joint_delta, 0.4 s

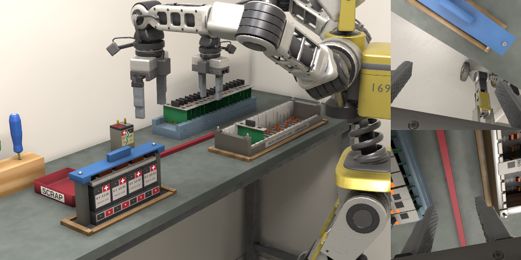R joints 117 32 -121 97 -69 74 -16, 459 -154 149, -1 -2 -100, -95 32 0, 50. L joints -26 124 30 94 120 -88 20, 419 381 265, 0 0 -100, 0 -100 0, 110. Torso joints 423. Base. Camera -183 1695 687, 33 -89 -32, -94 -35 -1

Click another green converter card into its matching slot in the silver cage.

R417418530212521550323500
